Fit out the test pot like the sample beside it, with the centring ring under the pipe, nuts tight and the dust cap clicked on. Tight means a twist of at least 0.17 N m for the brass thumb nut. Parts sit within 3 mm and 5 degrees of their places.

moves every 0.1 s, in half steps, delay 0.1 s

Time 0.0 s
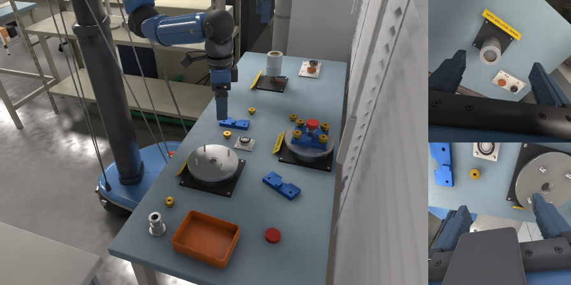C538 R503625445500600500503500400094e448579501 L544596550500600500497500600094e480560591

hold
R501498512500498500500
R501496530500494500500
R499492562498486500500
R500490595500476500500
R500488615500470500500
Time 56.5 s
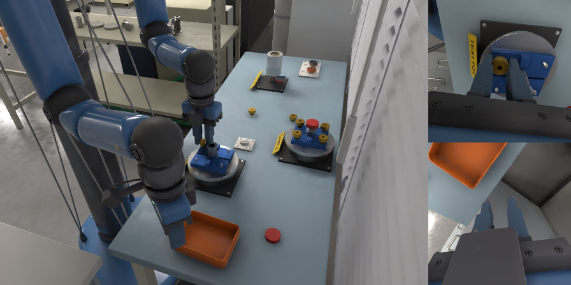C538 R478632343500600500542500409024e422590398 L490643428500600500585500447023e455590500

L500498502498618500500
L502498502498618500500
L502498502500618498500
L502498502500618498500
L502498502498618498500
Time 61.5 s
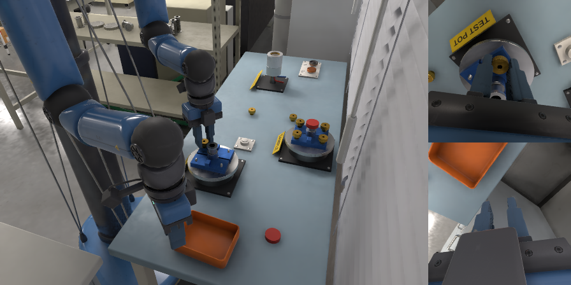C538 R478632343500600500542500409024e422590398 L490642428500600499594500533024e455590500

L500500504500618498500
L500500504500620498500
L502500504500618498500
L502500504500618498500
L502500502500618498500
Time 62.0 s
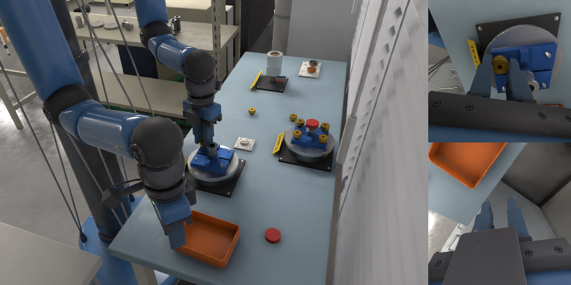C538 R478632343500600500542500409024e422590398 L490642428499600499571500429024e455590500

L502500502500618498500
L502500502500618498500
L502500502500618498500
L502500502500618498500
L502500500500610498500
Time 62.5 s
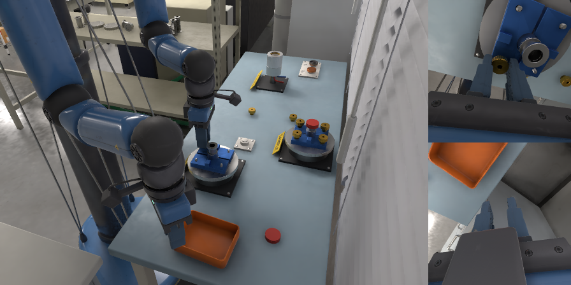C538 R478632343500600500542500409024e422590398 L490643429499600500467500406024e455590500

L502500500500568500500
L502500500500524500500
hold
hold
L502500500500500500510
L502500500500500500507
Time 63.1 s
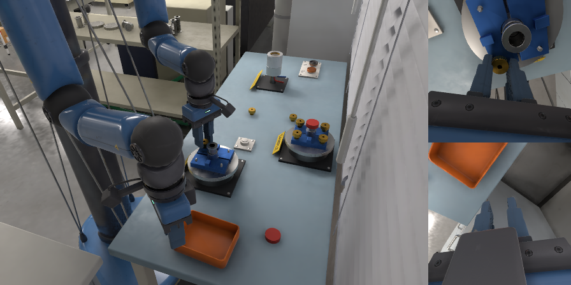C538 R478632343500600500542500409024e422590398 L490643429500600500423500436024e455590500

hold
hold
hold
hold
L498498500500492500500
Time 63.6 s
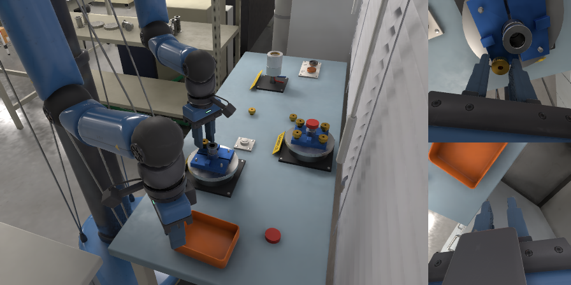C538 R478632343500600500542500409024e422590398 L490643429500600500423500436031e455590500

L498498500500450500500
L500500500500406500500
L500500500500386500500
L500500500500382500500
L500500500500384500500
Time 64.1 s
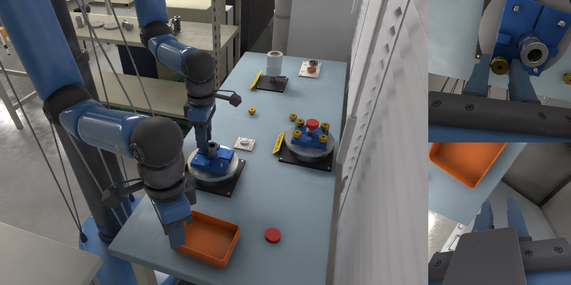C538 R478632343500600500542500409024e422590398 L490643429500600500483500401031e455590500

L500500500500384500500
L500500500500384500500
L500500500500382500500
L500500502500382500500
L500498502500384500500
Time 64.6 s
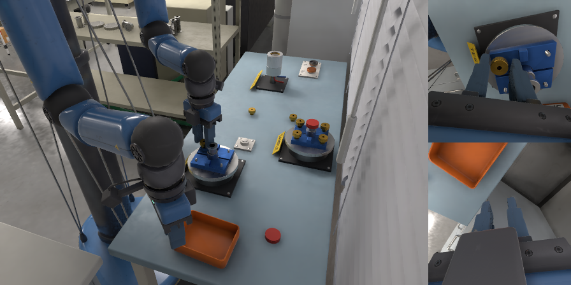C538 R478632343500600500542500409024e422590398 L490643429500600500581500442031e455590500

L500498500500382500500
L500500500500382502500
L500500500500384502500
L500500500500384500500
L498500500500384500500
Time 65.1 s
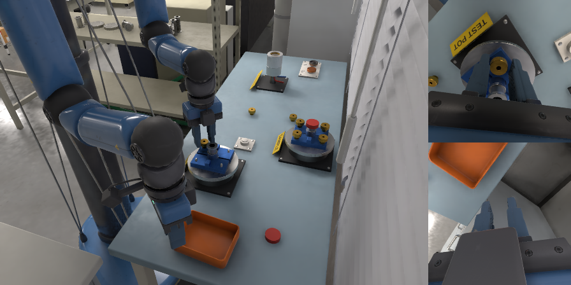C538 R478632343500600500542500409024e422590398 L490643429500600500588500547031e455590500

L498500500500382500500
L500498500500382500500
L500498500500384500500
L500500500500384500500
L500500500500382500500
